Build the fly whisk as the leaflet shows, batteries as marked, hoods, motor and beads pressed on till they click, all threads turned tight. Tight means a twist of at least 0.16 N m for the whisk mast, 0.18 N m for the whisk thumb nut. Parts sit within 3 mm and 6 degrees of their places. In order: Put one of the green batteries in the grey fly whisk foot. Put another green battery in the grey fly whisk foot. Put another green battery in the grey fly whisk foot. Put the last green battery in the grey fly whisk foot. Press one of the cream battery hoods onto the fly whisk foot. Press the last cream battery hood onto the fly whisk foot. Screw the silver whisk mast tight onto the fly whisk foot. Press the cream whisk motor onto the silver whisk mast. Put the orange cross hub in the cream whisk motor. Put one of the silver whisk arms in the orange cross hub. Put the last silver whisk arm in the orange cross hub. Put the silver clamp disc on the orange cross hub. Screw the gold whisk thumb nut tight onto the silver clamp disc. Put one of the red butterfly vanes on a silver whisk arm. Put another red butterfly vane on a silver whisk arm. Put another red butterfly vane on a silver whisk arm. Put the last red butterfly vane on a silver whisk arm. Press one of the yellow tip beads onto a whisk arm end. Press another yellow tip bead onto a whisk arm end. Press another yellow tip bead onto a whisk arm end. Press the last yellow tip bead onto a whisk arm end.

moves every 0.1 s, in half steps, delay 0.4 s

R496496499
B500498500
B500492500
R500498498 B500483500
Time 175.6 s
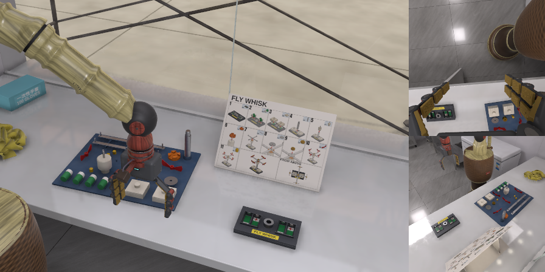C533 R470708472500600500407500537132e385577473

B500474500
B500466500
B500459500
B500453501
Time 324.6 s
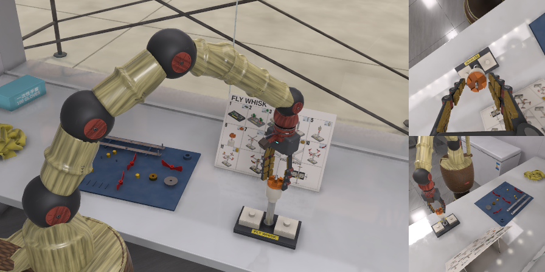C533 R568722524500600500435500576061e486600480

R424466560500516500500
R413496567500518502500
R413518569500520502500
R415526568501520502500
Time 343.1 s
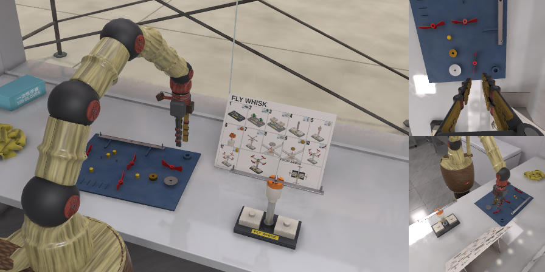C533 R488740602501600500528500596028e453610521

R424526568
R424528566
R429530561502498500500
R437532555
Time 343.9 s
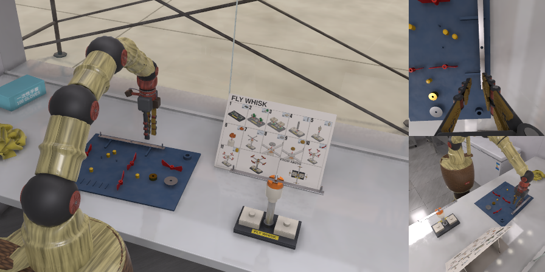C533 R455754632500600499526501597028e438631541

hold
hold
hold
R503498497
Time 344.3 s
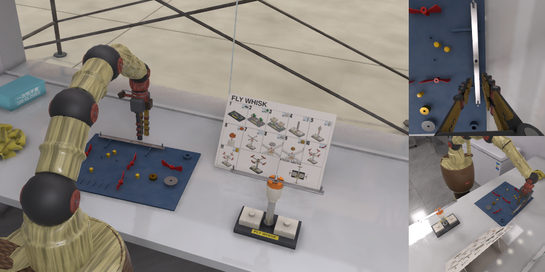C533 R448759638500600499526501597028e435638545

R505496495
hold
hold
R501496496
hold
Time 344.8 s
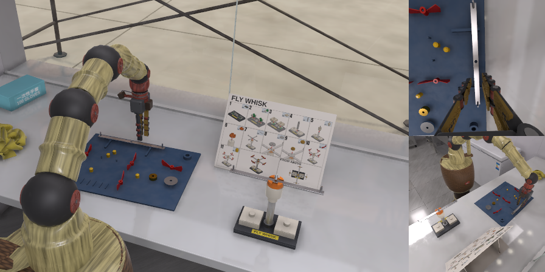C533 R448760638500600500526500597028e435638545

R501498496
R501516496
R501534496
R501542496
R500534498
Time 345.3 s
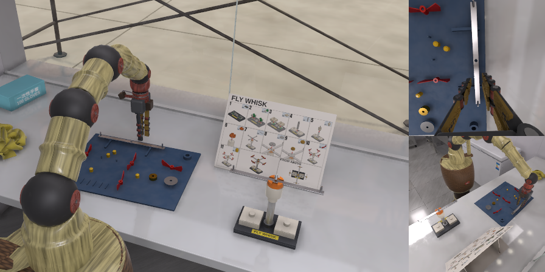C533 R449760638500600500526500597028e435638545

R500520498
R501508496
hold
hold
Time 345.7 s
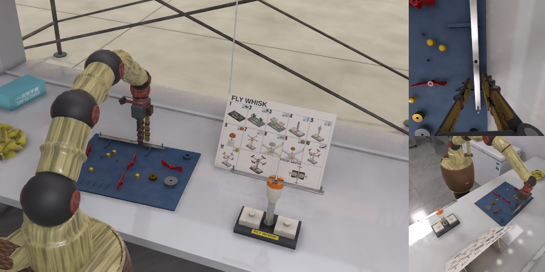C533 R449767638500600500526501597028e435642547

hold
R500496498500500500478
hold
hold
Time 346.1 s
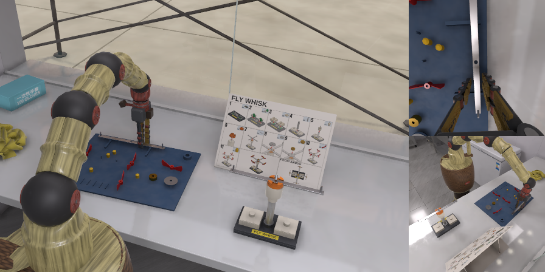C533 R449769637500600500526500597028e435644547

hold
hold
R501496496
hold
hold
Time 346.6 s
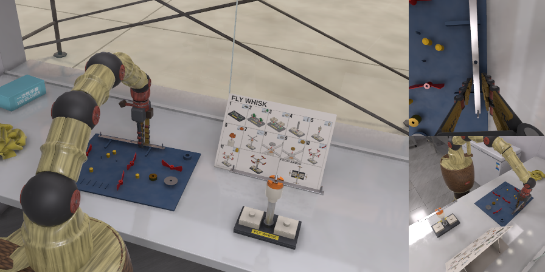C533 R449769638500600500526500597022e435644547

hold
hold
R501472496
R501444496
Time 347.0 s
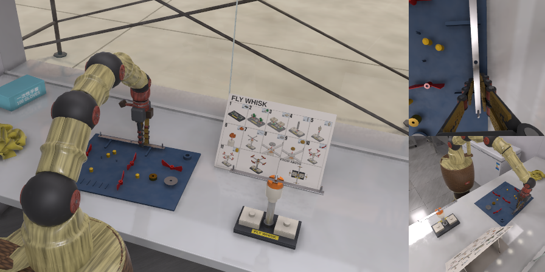C533 R449769638500600500526500597015e435644547

R501410496
R502394492500498500500
R506384493
R508384492
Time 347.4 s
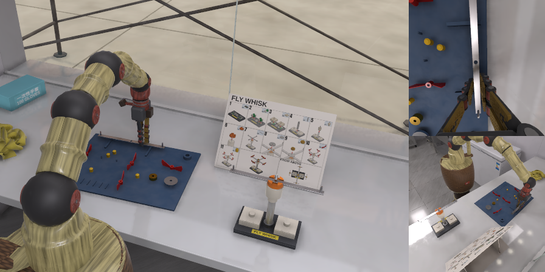C533 R449767638500600500526500597015e435643547

R511384490500498502500
R514384487500496502500
R516384483498494500500
R519386480498492500500
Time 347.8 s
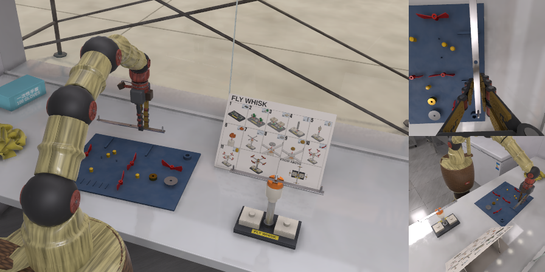C533 R449745637500600501525499597015e435630542

R527390476498490500500
R534392469500488500500
R545400460500486500500
R555410452500482502500
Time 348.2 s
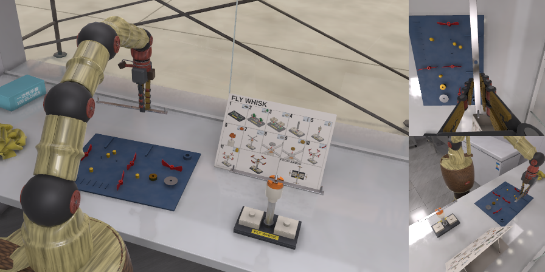C533 R452722635500600501522499598015e435618535

R568434442498476501500
R580458435498474500500
R586484428498472500500
R586498426498470500500
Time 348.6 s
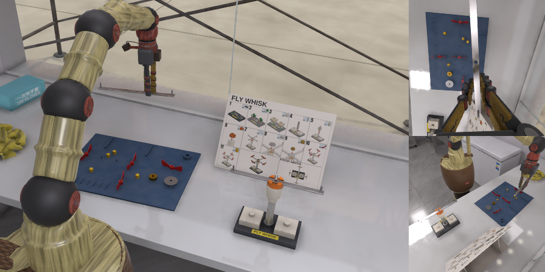C533 R460701628500600501512499599015e437607527

R586508426498470500500
R586510426500470498500
R586510426500470498500
R586510426498470500500
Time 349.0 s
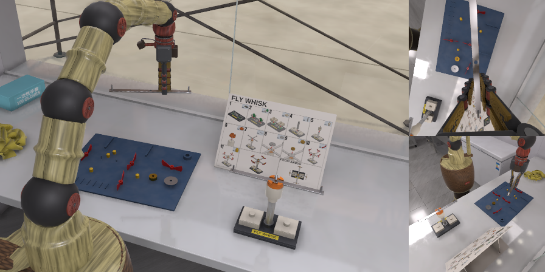C533 R476694615500600500493499600015e443598517

R586510426498470500500
R586510428500470500500
R586510426500472500500
R586508426498472500500
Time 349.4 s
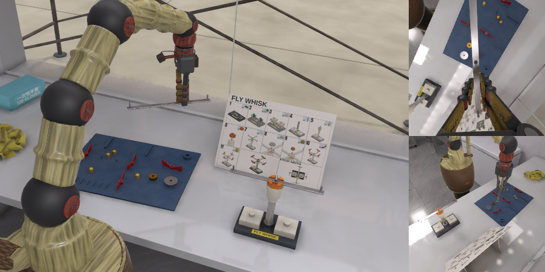C533 R494697600500600501471499596015e449594509

R586508426499470498500
R586508428500470498500
R584510428500470498500
R584510428499470498500
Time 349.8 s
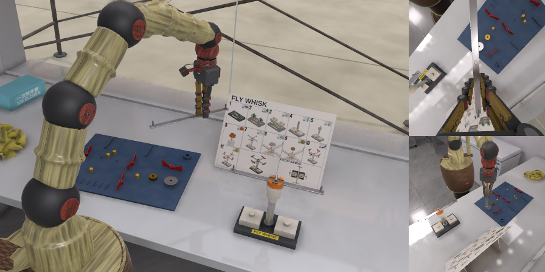C533 R513700585499600501451499587015e457593502

R584510428499470498500
R583508430498470500500
R583508430498470500500
R584510428499472498500
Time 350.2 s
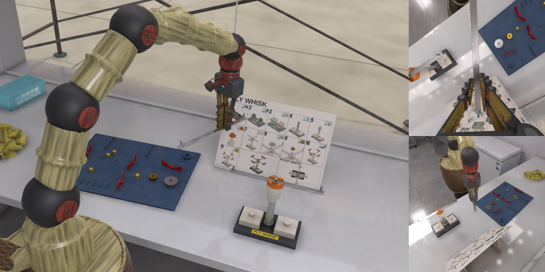C533 R531702570500600501433499574015e464593496

R582510427500472498500
R581508429500470498500
R576512434499472498500
R568516441499476498500
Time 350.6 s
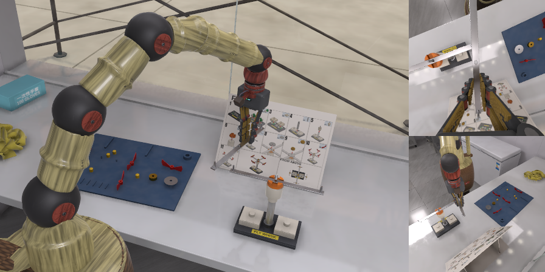C533 R549705555499600500418499557015e473595491

R547518458498482500500
R527514474500490498500
R509510490499496498500
R499504496
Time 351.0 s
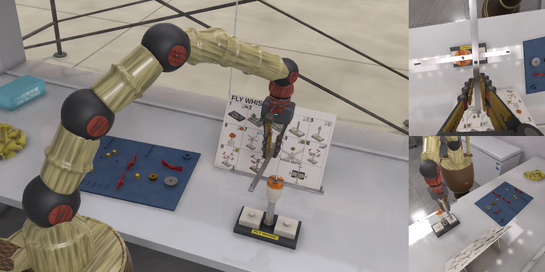C533 R567708541500600501408499539015e483599487

hold
hold
hold
hold
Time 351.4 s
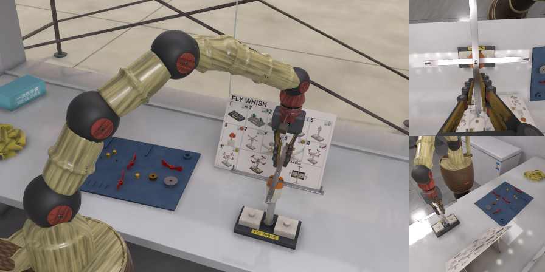C533 R573712536500600500405500533015e487602485

hold
R494496499
R494496501
hold
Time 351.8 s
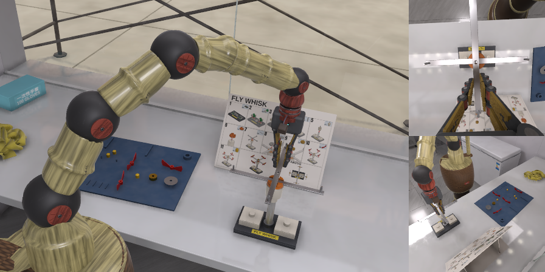C533 R573712536500600500406500533015e488603485

hold
hold
R496502499
R498508500
R498510500
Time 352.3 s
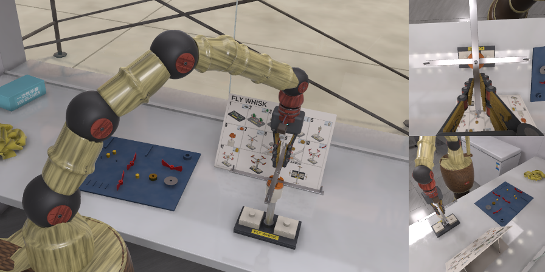C533 R572712536500600500406500533015e487602485

R498506500
hold
hold
hold
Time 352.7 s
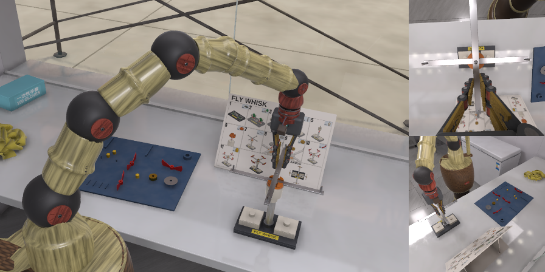C533 R572714536500600500406500533015e488603485

R496508499
R496518499
R496520499
R499512498
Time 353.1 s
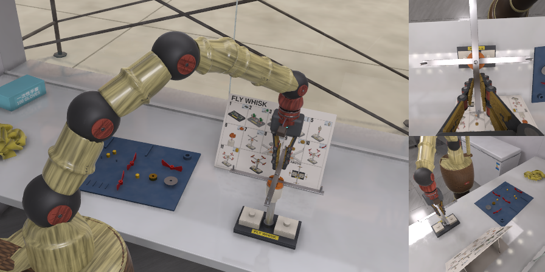C533 R572715536500600500406500533015e488603486

R497504497
hold
hold
R498496500
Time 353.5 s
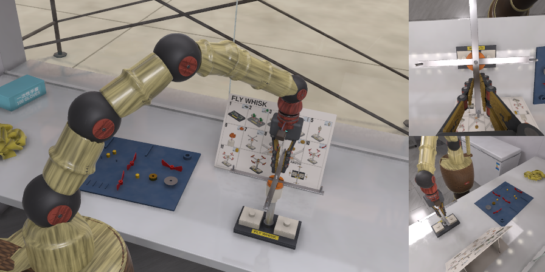C533 R572719537500600500406500533015e489605486

R498498500
hold
hold
hold
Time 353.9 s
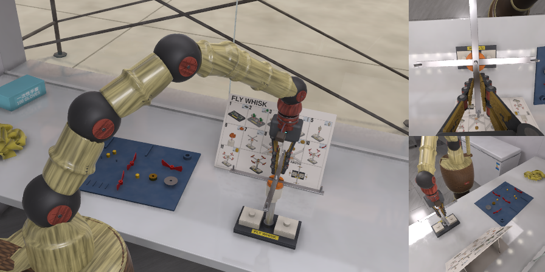C533 R572720536500600500406500533015e489605486

R496496499500500500510
hold
hold
hold
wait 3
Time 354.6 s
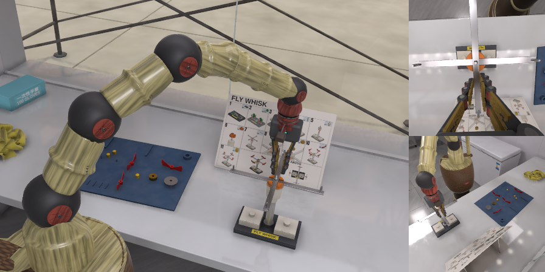C533 R572720536500600500406500533015e489605486

hold
hold
hold
R496474499
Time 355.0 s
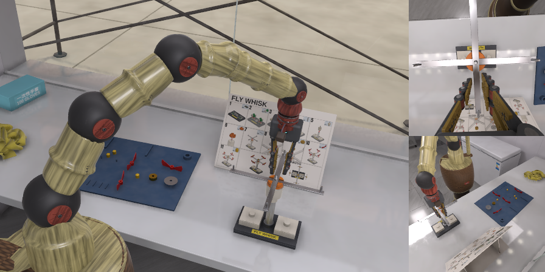C533 R572720537500600500406500533025e489605486

R487456501500500500539
R459456517
R424476531500498500500
R408498541
R403518542500498500500
R406530541
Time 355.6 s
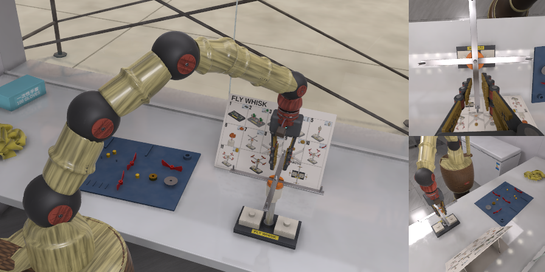C533 R571715537500600500406500533025e488603486

R408534541500498502500
R408534541502496500500
R408534541
R406532541
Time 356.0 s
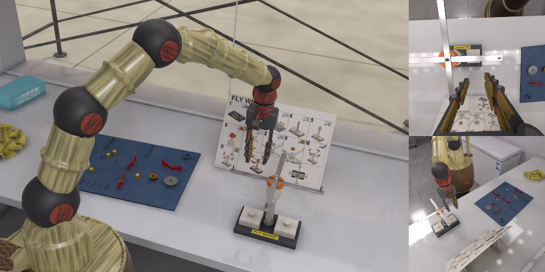C533 R552716546501600500405501532045e478597488

R406534541500498502500
R406536541
R408536541501498502500
R408534541502496500500
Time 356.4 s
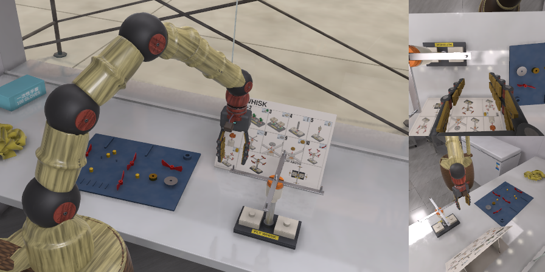C533 R533724555501600500405501530064e470596492

R408534539
R410538540
R412544540501498502500
R417552537
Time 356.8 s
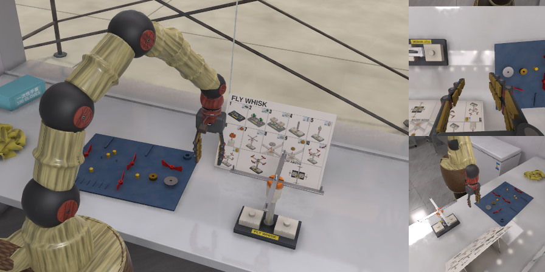C533 R514732564500600500404500529064e463596497

R424560533502498500500
R438566528502498500500
R452568519
R475554510
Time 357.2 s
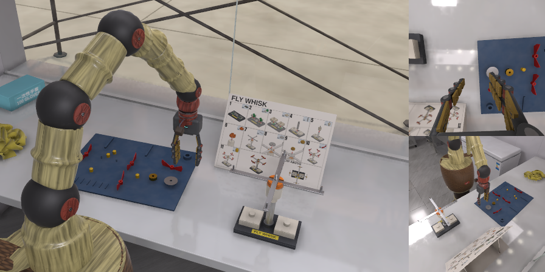C533 R495742572500600500404500527064e456599504

R491536504
R499518498
R501508496
Re510504519
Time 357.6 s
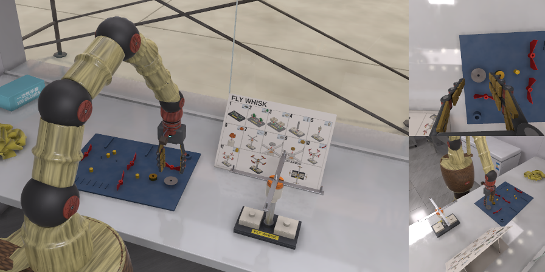C533 R482756578500600499403501526064e452606513

hold
R500498498
hold
hold
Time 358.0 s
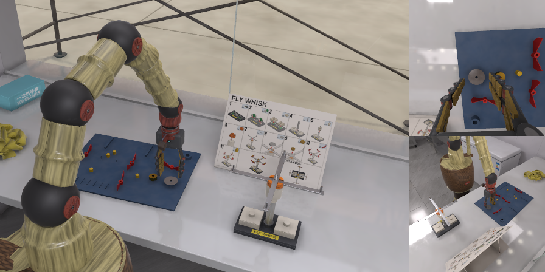C533 R482760578500600500403500526064e453609516

hold
hold
R503498497
hold
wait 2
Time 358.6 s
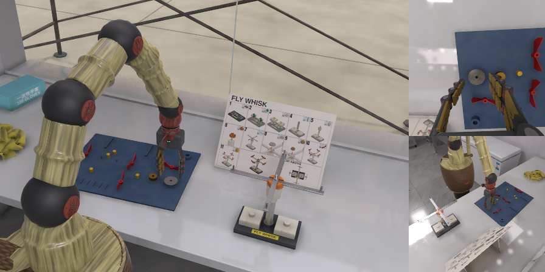C533 R482760578500600500403500526064e453609516

R500514498
R500532500
R499536498
R500524500
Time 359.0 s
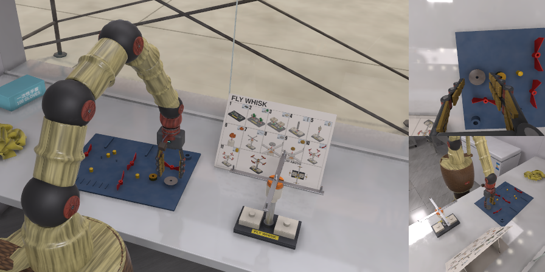C533 R482760578500600500403500526064e453609516

R500510498
R499504496
hold
R500498498
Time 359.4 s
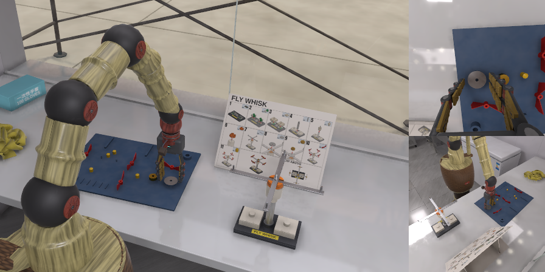C533 R482767578500600500403500526064e454613519

hold
R500498498500500500478
hold
hold
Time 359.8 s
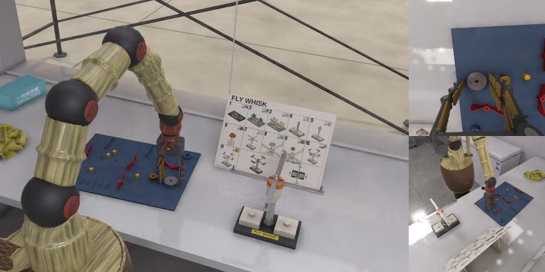C533 R482768578500600500403500526064e455614519

R500496498
hold
hold
hold
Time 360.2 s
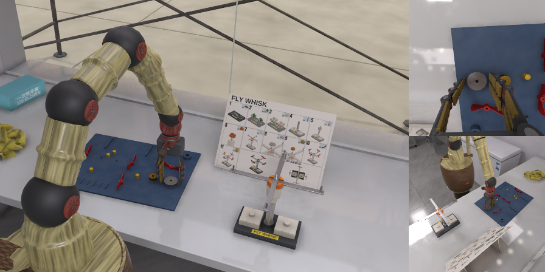C533 R482768578500600500403500526064e455614520

hold
hold
R500496498500500500490
hold
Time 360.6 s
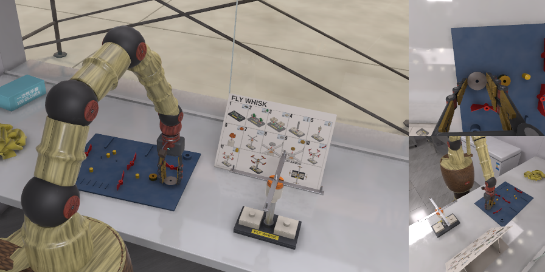C533 R482768578500600500403500526049e455614520

hold
hold
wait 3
R501468496
R501438496
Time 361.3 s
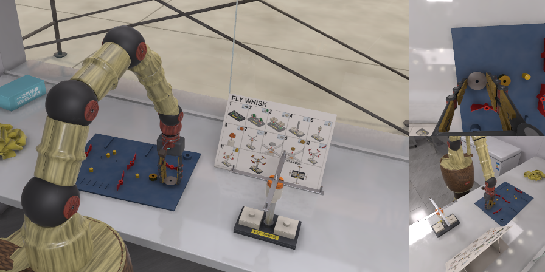C533 R482768578500600500403500526049e455614520

R505406495
R509394490
R518386486
R525388481
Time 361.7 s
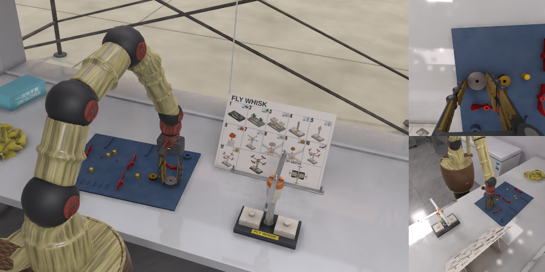C533 R482766578500600500403500526049e454613519

R537394474
R547402468
R559412461498502501500
R571422454
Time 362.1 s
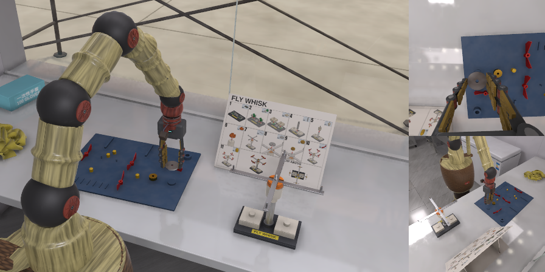C533 R484746577501600501403500526049e451600509

R581438448498502500500
R588452443
R593466440500502498500
R593472438500504498500
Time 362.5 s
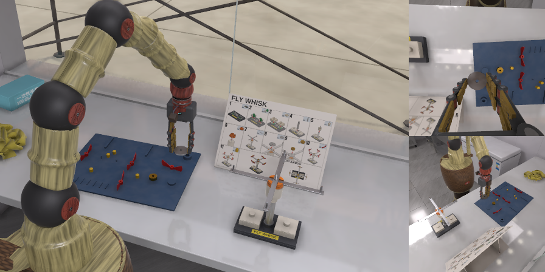C533 R493725571500600500404500526049e451591498

R593476438
R593476440498502500500
R593476440498502500500
R593476438499502498500
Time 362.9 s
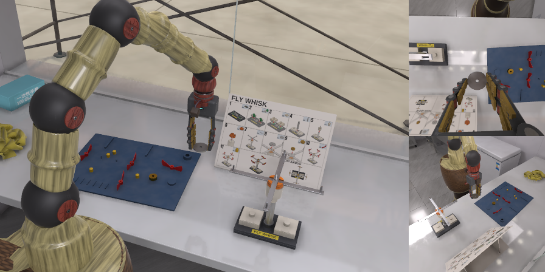C533 R511715560500600501404499528049e456587490

R591476438499502498500
R589476439499502498500
R591478440499502498500
R591484440499502498500
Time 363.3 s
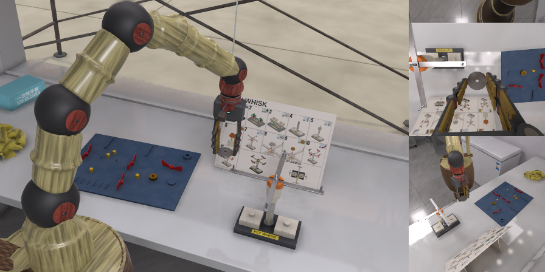C533 R531711548499600501404499529049e464588485

R586496445
R576508451500502498500
R552518465
R525520481
